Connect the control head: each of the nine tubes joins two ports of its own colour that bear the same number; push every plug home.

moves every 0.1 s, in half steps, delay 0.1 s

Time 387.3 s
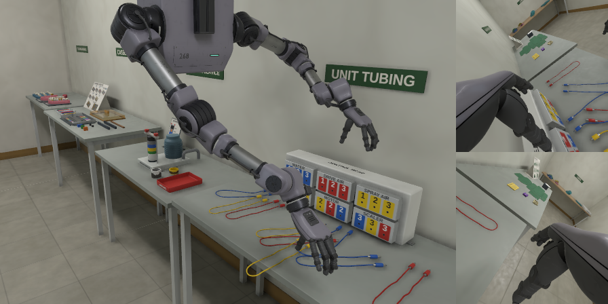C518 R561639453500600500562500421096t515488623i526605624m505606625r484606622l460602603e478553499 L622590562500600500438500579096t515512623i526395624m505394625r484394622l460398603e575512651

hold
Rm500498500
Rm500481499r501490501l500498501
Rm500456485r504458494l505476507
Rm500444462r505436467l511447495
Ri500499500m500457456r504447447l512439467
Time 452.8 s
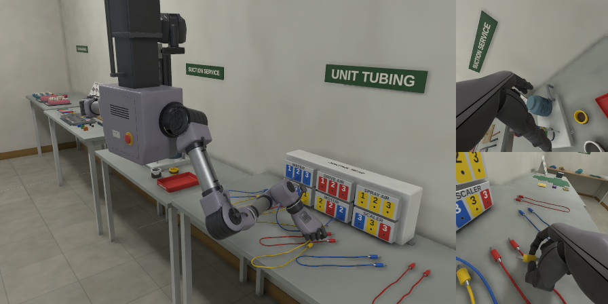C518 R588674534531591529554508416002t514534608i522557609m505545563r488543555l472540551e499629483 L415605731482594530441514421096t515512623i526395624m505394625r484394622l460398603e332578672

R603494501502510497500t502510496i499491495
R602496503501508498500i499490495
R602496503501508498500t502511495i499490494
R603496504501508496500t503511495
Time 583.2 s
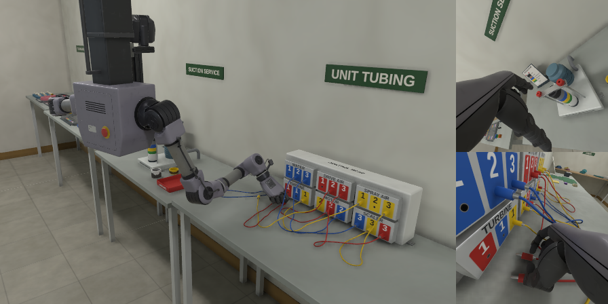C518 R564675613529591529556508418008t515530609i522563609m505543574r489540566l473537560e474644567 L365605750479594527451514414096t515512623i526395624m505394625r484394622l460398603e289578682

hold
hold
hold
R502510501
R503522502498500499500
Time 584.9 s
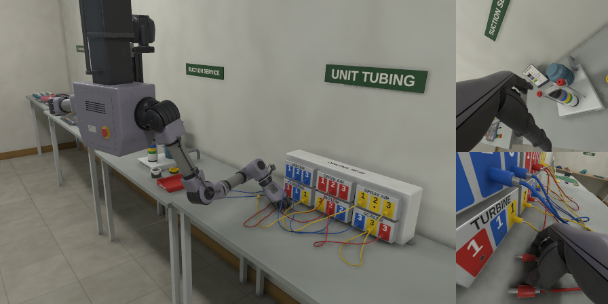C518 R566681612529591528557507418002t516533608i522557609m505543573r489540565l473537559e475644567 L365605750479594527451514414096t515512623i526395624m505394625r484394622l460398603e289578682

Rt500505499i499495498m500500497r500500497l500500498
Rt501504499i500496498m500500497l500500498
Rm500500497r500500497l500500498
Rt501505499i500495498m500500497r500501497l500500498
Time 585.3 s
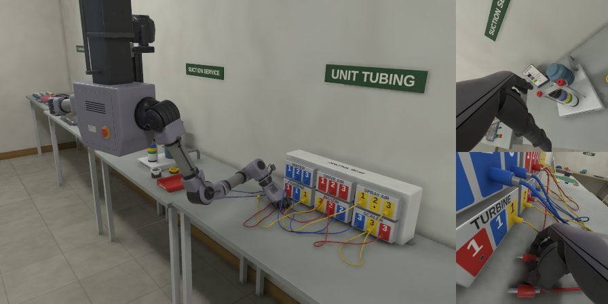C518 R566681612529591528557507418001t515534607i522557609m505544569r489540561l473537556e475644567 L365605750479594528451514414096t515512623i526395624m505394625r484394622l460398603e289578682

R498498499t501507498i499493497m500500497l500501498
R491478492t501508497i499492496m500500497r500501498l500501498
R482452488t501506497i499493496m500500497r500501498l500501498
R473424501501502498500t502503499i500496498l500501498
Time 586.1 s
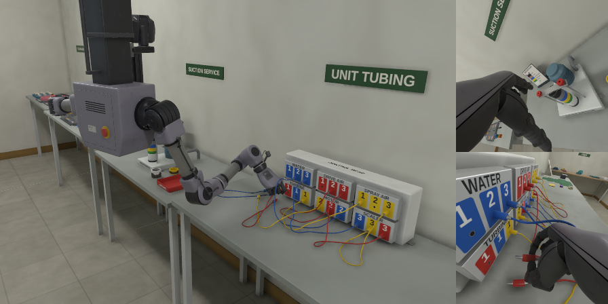C518 R560662613531590529554508416002t515534608i522557609m505544563r488542556l472539551e474644569 L365605750478594528451514414096t515512623i526395624m505394625r484394622l460398603e289578682

R526400479500508500500t501510496i499490495l500501500
R548436457500508500500t502511496i499490494
R563472439501508498500
R571502427501510498500t502509496i499491495
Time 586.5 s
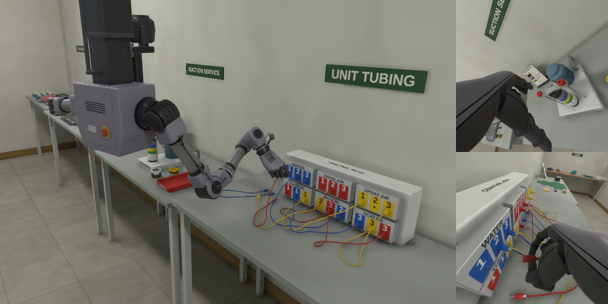C518 R564642610534590528549508413001t514535608i522556609m505545563r488543556l472540551e484639570 L365605751479594528451514414096t515512623i526395624m505394625r484394622l460398603e289578682

R572514425501510498500t502505498i499494497
R572516428501510498500t502506497i499493496
R571516430501508498500t503507497
R572518433501508498500t502509496i499491495
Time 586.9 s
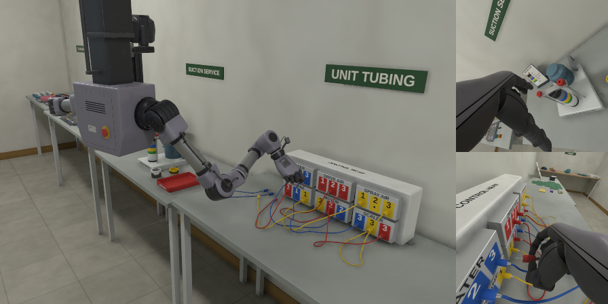C518 R579644595536589526544509410001t514534608i522557610m505545563r488543556l472540551e495632555 L365605750479594527451514414096t515512623i526395624m505394625r484394622l460398603e289579682

R568520445501508498500t502510496i499490494
R559522477
R543520507t503511495
R523514516
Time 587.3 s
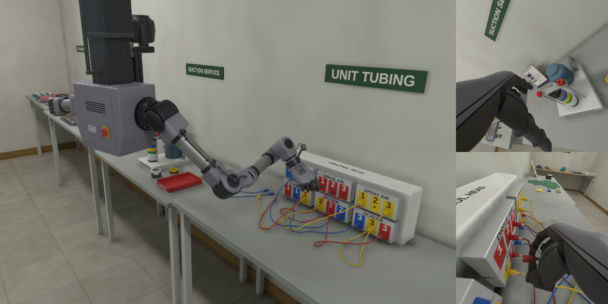C518 R593648584538589525539509408001t514535608i522556609m505545563r488543556l472540551e501626549 L365605750479594527451514414096t515512623i526395624m505394625r484394622l460398603e289578682

R508506510
R502502501t503507497i500493496
Rt503504499i500496498
hold
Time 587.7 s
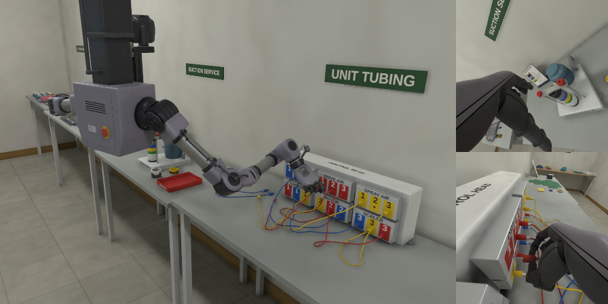C518 R596650586538589525539509408001t514535608i522556609m505545563r488543556l472540551e501626553 L365605750478594527451514414096t515512623i526395624m505394625r484394622l460398603e289578682

Rt502504498
Ri500495497
hold
R501502503501504498500
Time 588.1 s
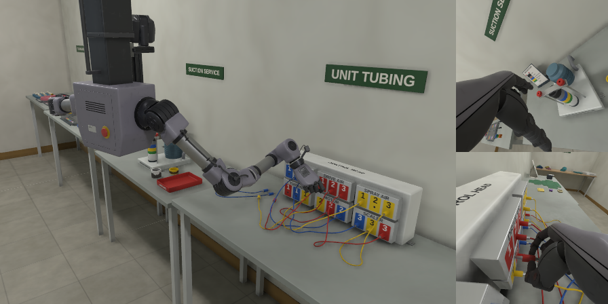C518 R596650586538589525539509408002t515534608i522557610m505545563r488543556l472540551e501626553 L365605750478594527451514414096t515512623i526395624m505394625r484394622l460398603e289578682

R501502506502510497500
R501504506503512495500
R502502504503510495500
R502504504503510495500
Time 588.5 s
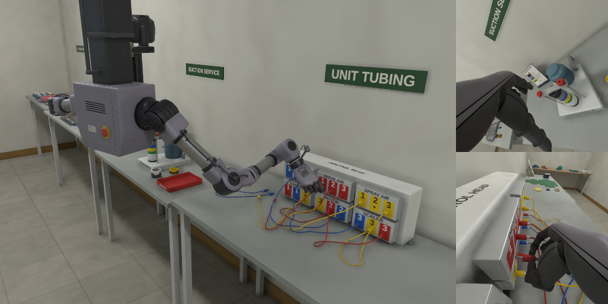C518 R597650587542588524534510407002t515534608i522557610m505545563r488543556l472540551e501627556 L365605750478594528451514414096t515512623i526395624m505394625r484394622l460398603e289578682

R504502505503510495500
R506502509
R509502508
R508500506
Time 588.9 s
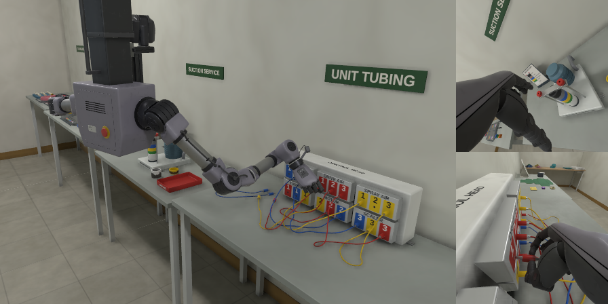C518 R598651588546586523529511405002t515534608i522557610m505545563r488543556l472540551e501627559 L365605750478594528451514414096t515512623i526395624m505394625r484394622l460398603e289578682

hold
R503496502t501505498i500495497
Rt501506498i500494497
R503494502t501508497i499493496
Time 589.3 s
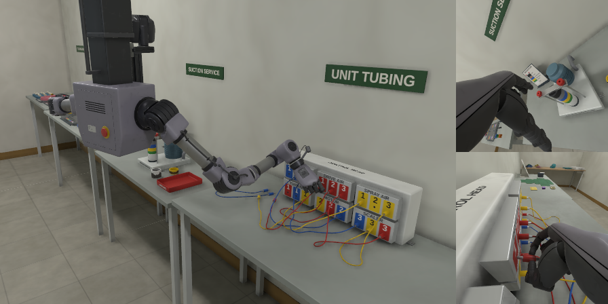C518 R598651588546586523529510405002t514534608i522557609m505545563r488543556l472540551e501627560 L365605750478594527451514414096t515512623i526395624m505394625r484394622l460398603e289578682

R505494503i499492496
Rt502509497i499491495
Rt503510496i499490494
hold
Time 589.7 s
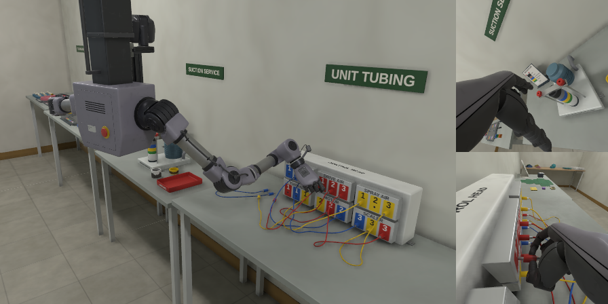C518 R599650589546586523529510405001t513535607i522557609m505545563r488543556l472540551e501627560 L365605750478594527451514414096t515512623i526395624m505394625r484394622l460398603e289578682

Ri499489494
Rt504513494i499487492m500500501
R507496504505502496500t506522487i499479484r500500501l500499501
R509494508508506491500t508530480i498473477
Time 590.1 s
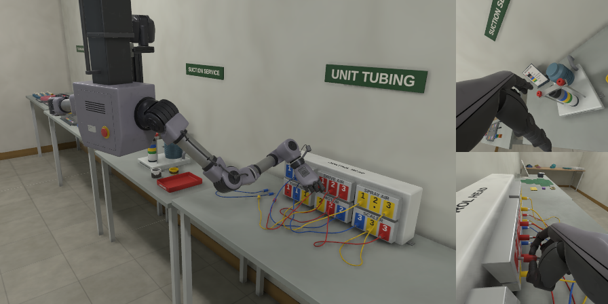C518 R599650589546586523529510405000t513535607i522556609m505545563r488543556l472540551e501627560 L365605750478594527451514414096t515512623i526395624m505394625r484394622l460398603e289578682

R512492515511512488500
R514490522512516486500t510529480i498472477l500501499
R514486529513516487500i498471476m500500499r500500499
R515486532513514487500t512526481
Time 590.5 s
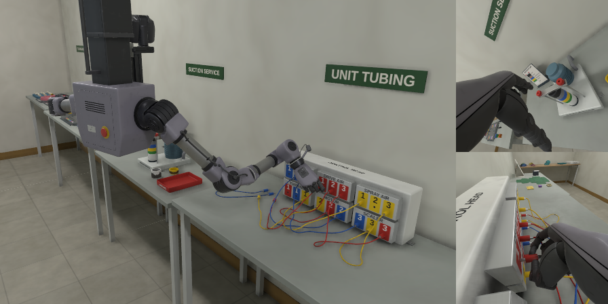C518 R600650590553581524522514404000t509540606i522557609m505545564r488543557l472540552e501627562 L364606750478594527451514414096t515512623i526395624m505394625r484394622l460398603e289578682

R517486533514510486500
R520486535512506486500
R523484534509502489500t513524482i498468474
R526484537
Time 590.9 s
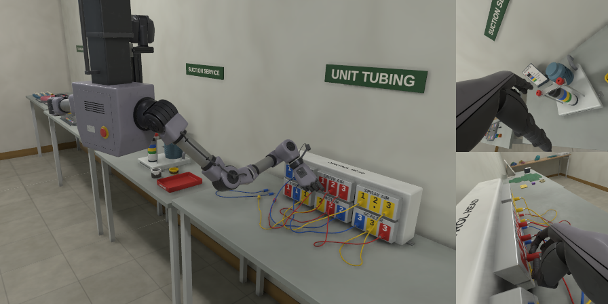C518 R601649592561575525514520403000t508543605i522560610m505545563r488543556l472541551e501627565 L364606749478594527451514414096t515512623i526395624m505394625r484394622l460398603e289578682

R527484535
R525484534
Ri497465472
hold
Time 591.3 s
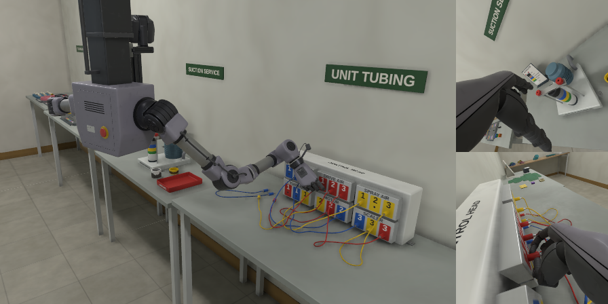C518 R602649593563574525514521403000t507545605i522561610m505546563r488543556l472541551e501627567 L364606749478594527451513414096t515512623i526395624m505394625r484394622l460398603e289578682

hold
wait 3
R519486529t513522482i497466474
R509494516t512519486i497468477m500499501r500500501l500499501
R500500500t508505496i499481489m500497504r500498504l500498504
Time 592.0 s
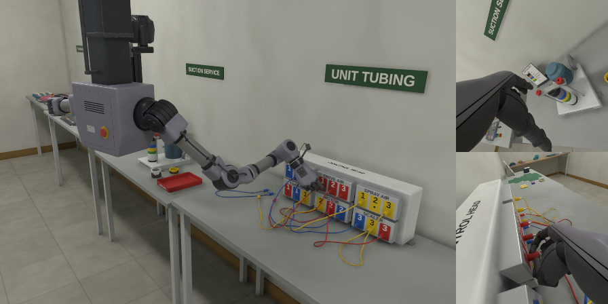C518 R602649593563574525514521403000t507546605i522561611m505546563r488543556l472541551e501627567 L364606749478594527451513414096t515512623i526395624m505394625r484394622l460398603e289578682

R496502495t508489502i500497498m500498509r500497507l500499506
R491498492t508493502i499496499m500499506r500499506l501498508
R477486484500500500500t508491502i500500499m500500508r500499507
R461472479499500502500t506490501i500502498m500501508r500500506
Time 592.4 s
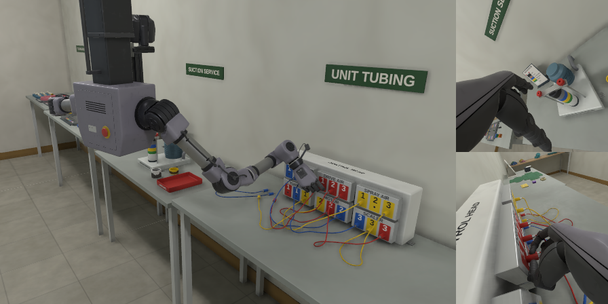C518 R601648592563572527516522404000t513537608i522560611m505544570r489541563l473538558e500628562 L365605750479594527451514414096t515512623i526395624m505394625r484394622l460398603e288578682

R447470486496490502500t502492501i500503498m500500505r500499503
R445476504493480503500t500496500m500500501
R448488523491472506500r500500499
R452496535490468508500t499501500i500500501
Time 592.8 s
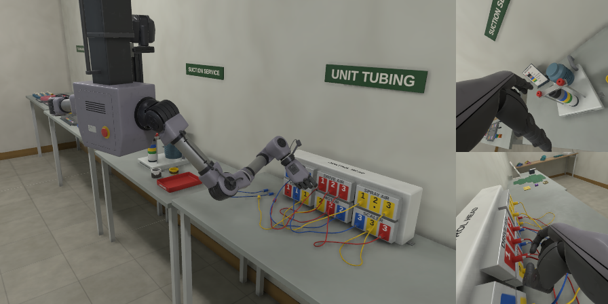C518 R589643591558575531526519405009t516529608i522563609m505543575r489540567l473537560e496631550 L365605750479594527451514414096t515512623i526395624m505394625r484394622l460398603e289578682

R454500544488464507500m500500499
R454502544488464507500
R455502542488464507500
R458502541488466507500
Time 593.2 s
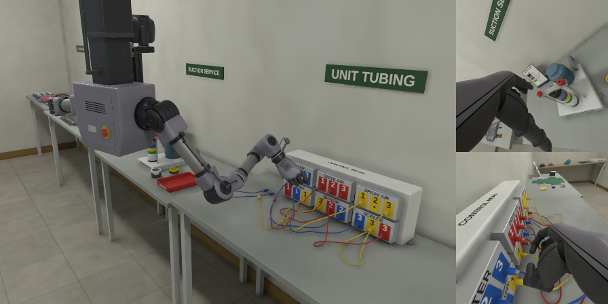C518 R580643599548580537546514412008t516530609i522563610m505543574r489540567l473537560e493634550 L365605750478594527451514414096t515512623i526395624m505394625r484394622l460398603e289578682

R458500541488466507500
R457500543490466508500
R455500542490466508500
R454504544488464507500
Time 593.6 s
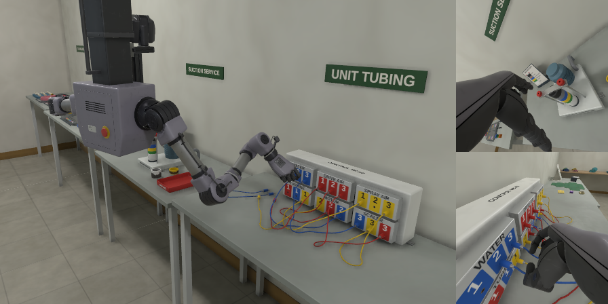C518 R571643607534585540565510425008t516530609i522563610m505543574r489540567l473537560e488637553 L365605750478594528451514414096t515512623i526395624m505394625r484394622l460398603e289578682

R450516549489464505500
R448534552491468506500
R453562545492474504500
R466586533494480506500
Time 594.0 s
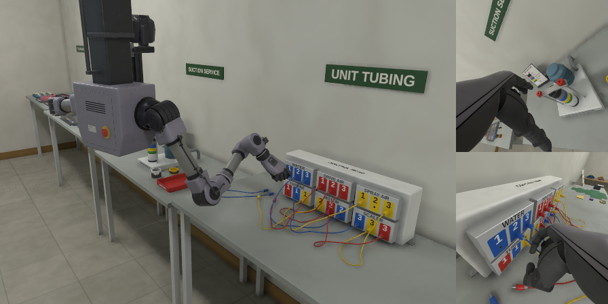C518 R560648617521589540581508442008t516530609i522563610m505543574r489540567l473537560e481641559 L365605750478594528451514414096t515512623i526395624m505394625r484394622l460398603e289578682

R483600515495482504500
R495604504496484502500
R500588500497490501500
R500566500499496502500
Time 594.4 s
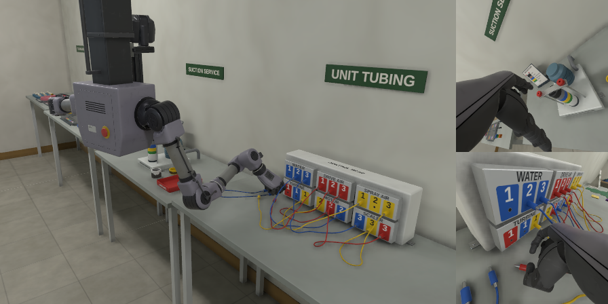C518 R557669620514591539587507452008t516530609i522563610m505543574r489540567l473537560e472645559 L365605750478594527451514414096t515512623i526395624m505394625r484394622l460398603e289578682

R500538500
R501514498
hold
hold
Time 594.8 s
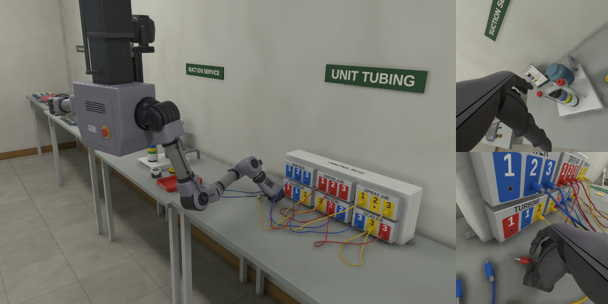C518 R557675620513591539588508452008t516530609i522563610m505543574r489540567l473537560e469646559 L365605750479594527451514414096t515512623i526395624m505394625r484394622l460398603e289578682

hold
R502510501
R502522504
R502528504
R502526504
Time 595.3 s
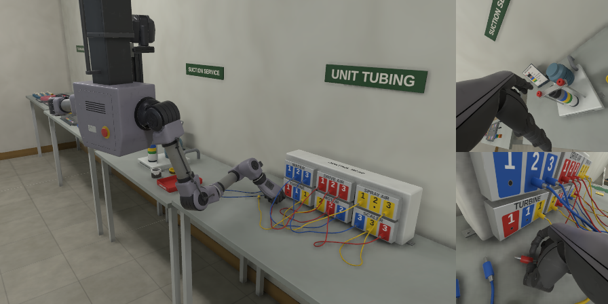C518 R557678621513591539588508452008t516530609i522563610m505543574r489540567l473537560e469646559 L365605750479594527451514414096t515512623i526395624m505394625r484394622l460398603e289578682

R501516503
hold
R500504500
Rt500501500i500498500
Rt500504500i500495500
